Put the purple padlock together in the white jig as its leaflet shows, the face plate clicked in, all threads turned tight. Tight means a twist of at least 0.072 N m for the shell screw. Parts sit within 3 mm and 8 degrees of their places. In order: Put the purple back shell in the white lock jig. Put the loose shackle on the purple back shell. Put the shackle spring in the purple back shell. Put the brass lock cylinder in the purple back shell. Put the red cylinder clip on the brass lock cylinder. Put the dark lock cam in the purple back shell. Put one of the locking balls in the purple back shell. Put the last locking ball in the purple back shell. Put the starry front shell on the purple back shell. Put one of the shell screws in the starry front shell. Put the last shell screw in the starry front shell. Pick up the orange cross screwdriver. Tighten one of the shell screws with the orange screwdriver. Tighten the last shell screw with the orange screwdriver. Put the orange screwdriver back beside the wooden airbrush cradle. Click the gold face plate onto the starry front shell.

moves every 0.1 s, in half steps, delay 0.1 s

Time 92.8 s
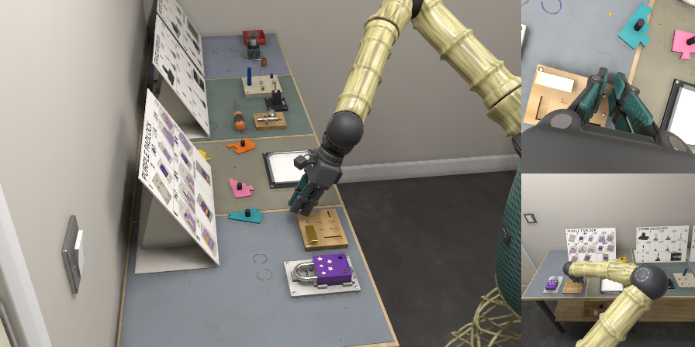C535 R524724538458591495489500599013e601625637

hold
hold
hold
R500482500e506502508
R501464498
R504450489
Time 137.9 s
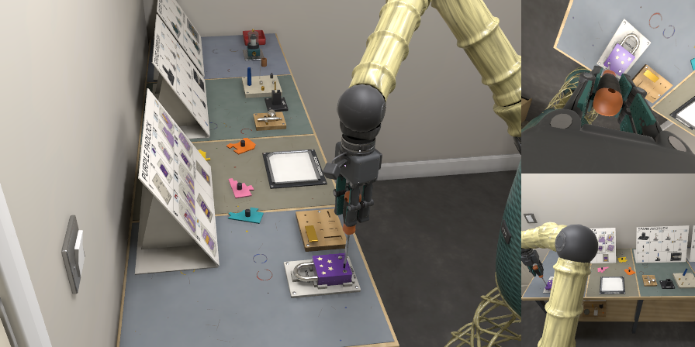C535 R546685482500600498450502587030e598594585

R497500501500384500500e444566536
R500498500500386500500
R499500502498388499500e454560525
R499498502498388499500e455562521
R498500499500390500500
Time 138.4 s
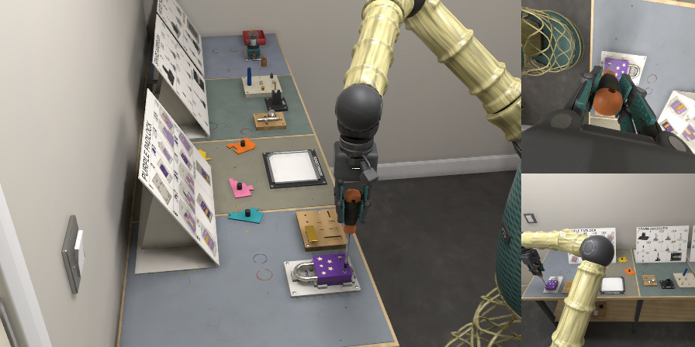C535 R545684482501600499400501496030e584611595

R499500497500390500500e461554509
R499498496500390500500
R499498497500390500500e466554508
R500498500498392499500
R500500500498392499500e472552508
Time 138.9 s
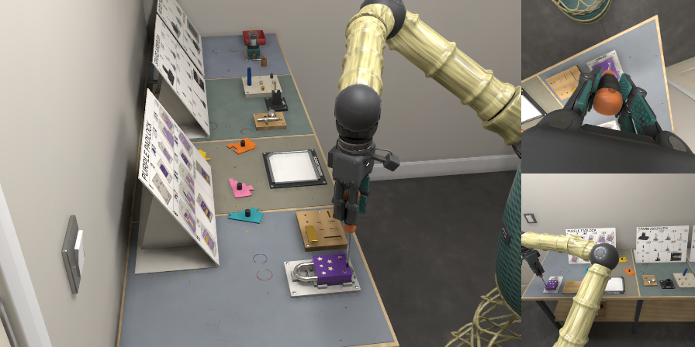C535 R545684482501600501463501407030e573629598

R503498497499390502500e472550501
R503500497499400502500
R503500499500414500500e482534498
R503498499500442500500
R501500498500476500500
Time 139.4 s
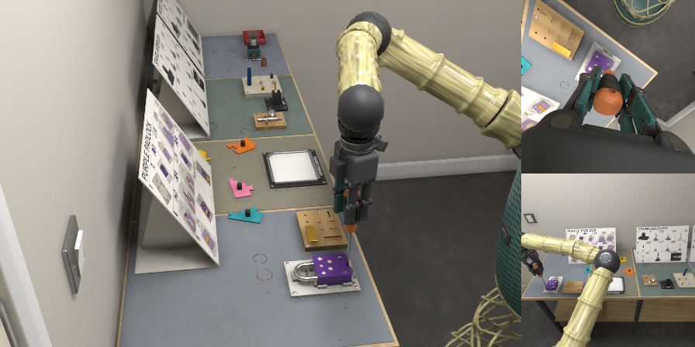C535 R545684482500600501550501414030e567639598

hold
R500500500500500500500
hold
hold
R497502497
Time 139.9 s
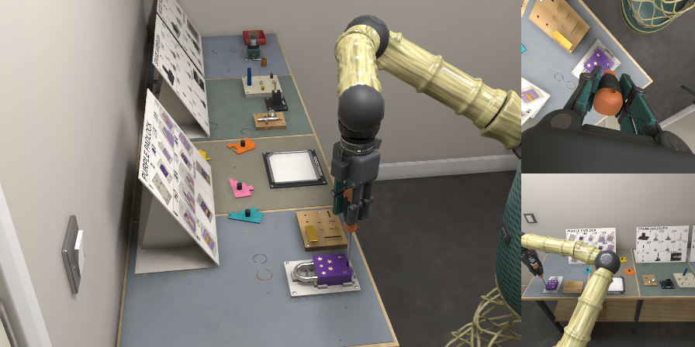C535 R545684482500600501555501416030e567639598

R492506493
R493510496499500502500
R498512499
R502512501
R501514498
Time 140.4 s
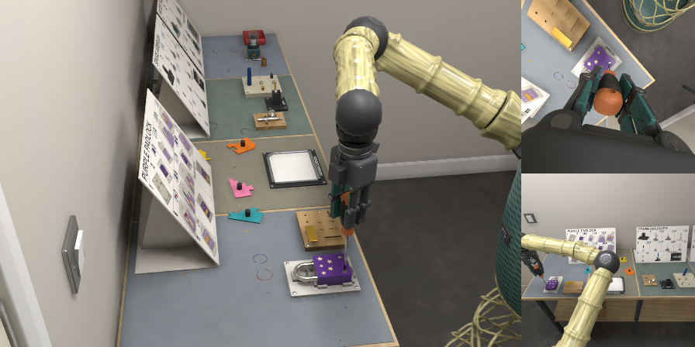C535 R544686481499600501555501416030e566640598

R501510498e495510496
hold
R500506500500500500500
hold
hold
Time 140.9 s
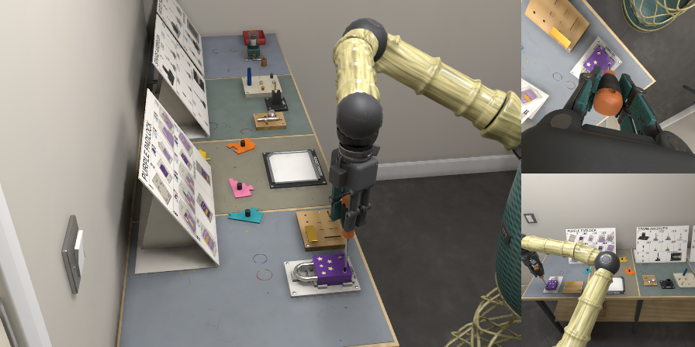C535 R544687481499600501555501416030e566641598

R500506500500516500500
R500506500500544500500
R501506503500570500500e511474497
R498506499503592499500
R499504502501604498500e520460496
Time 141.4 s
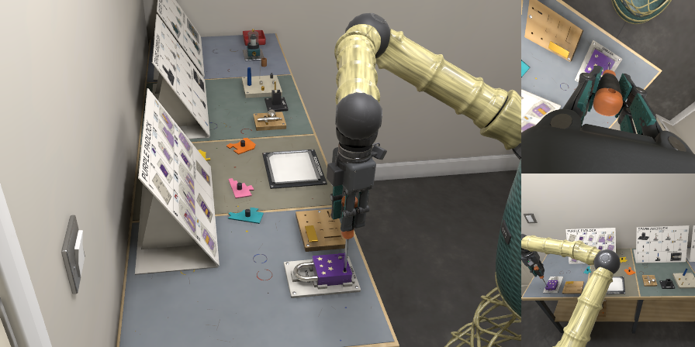C535 R544688481499600501527501404030e568637598

R503504503500608500500
R503504505500608500500e526456498
R500504500503608499500e525456493
R502504501503608499500
R506504502502608501500e533448490
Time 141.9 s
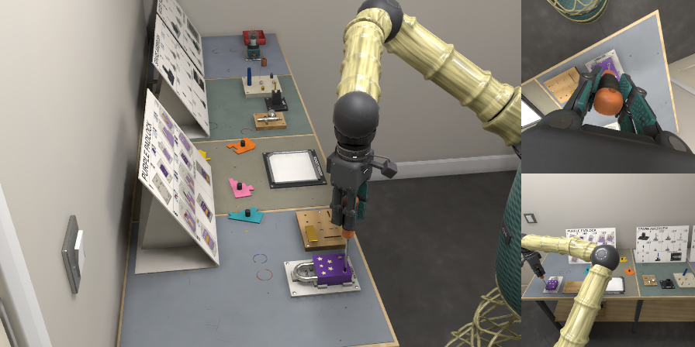C535 R544688482502600500434501425030e574625597

R506504502502608501500
R504504501503608499500e533448481
R503504499503608497500
R503504499503606497500e538446472
R503504497503606497500
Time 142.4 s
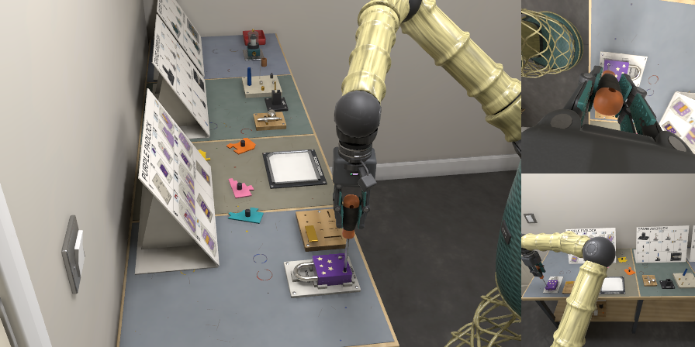C535 R545688482501600498404502528030e587607593

R506504496503608499500e545444466
R504504499501608498500
R503504497501606498500
R499504496501606496500e550446449
R500504494503606497500
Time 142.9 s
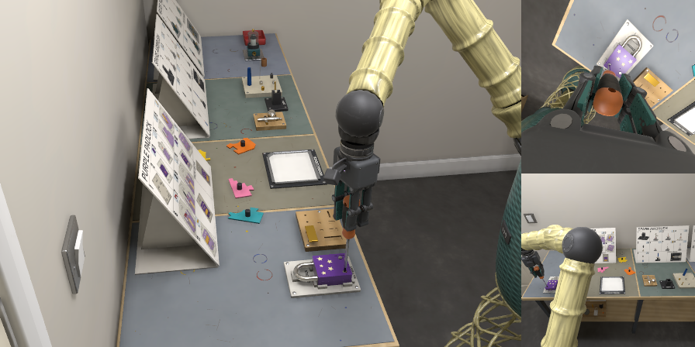C535 R546688482500600497464503593031e598594585

R502504494503606499500e556448438
R502506494502608501500
R499506497501608498500e562454426
R497506497501606498500e561462423
R499506497502596501500e556468424
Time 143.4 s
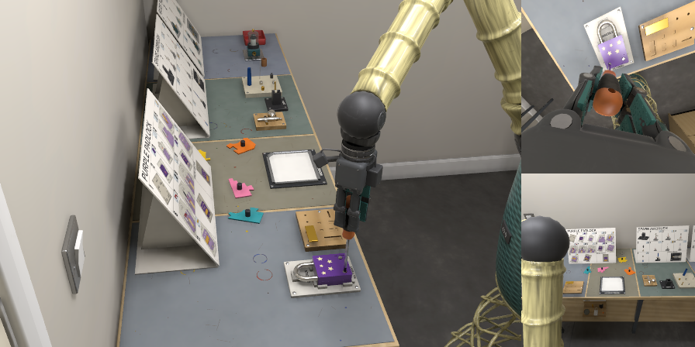C535 R546688481499600497560503580031e613581568

R499504496504582501500
R498500499502548501500
R498492499502508501500
R499486502500472500500e488506525
R500486500500446500500e470514547
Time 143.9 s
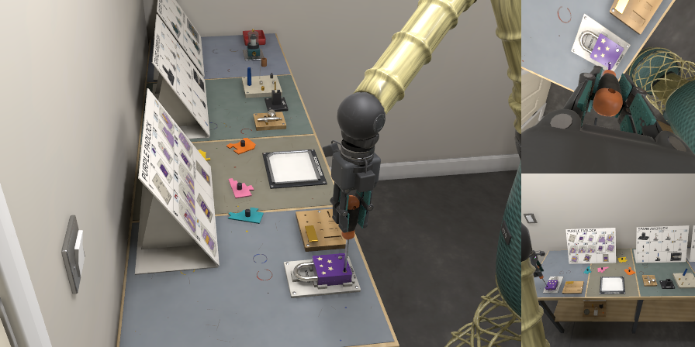C535 R545687480499600499594502535031e623575555

R503494499500422500500e454524563
R502498501500400500500
R503498505498388499500e432544581
R503498503498386499500e430552580
R501500503498386499500
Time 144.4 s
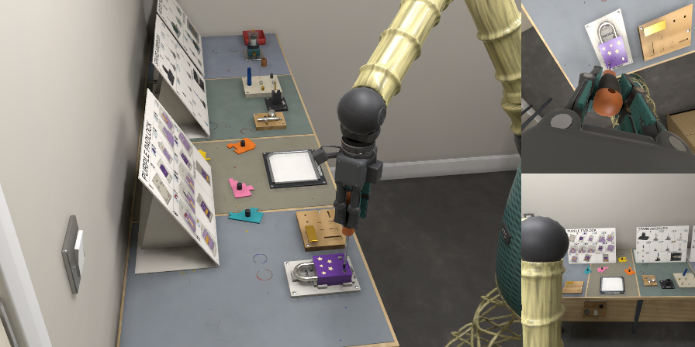C535 R546685481499600498541502591030e611583572

R502500501500386500500e436560561
R499498502500386500500
R499498502500386500500e441562546
R499498504498386499500
R499500504498386499500e448562536
